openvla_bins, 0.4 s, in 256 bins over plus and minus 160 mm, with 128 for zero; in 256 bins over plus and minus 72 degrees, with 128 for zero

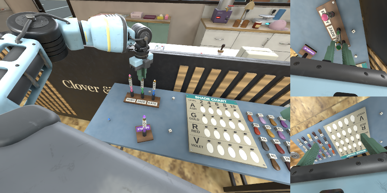R 383 56 229, 1 68 74, -92 -28 26, 110. L -17 -106 582, 0 68 74, 73 -50 46, 20. Base. Head 22 47. Camera 1386, 0 -68 -73

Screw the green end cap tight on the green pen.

128 128 128 128 128 128 255 128 128 128 128 85 81 22 128 128 128 128 128
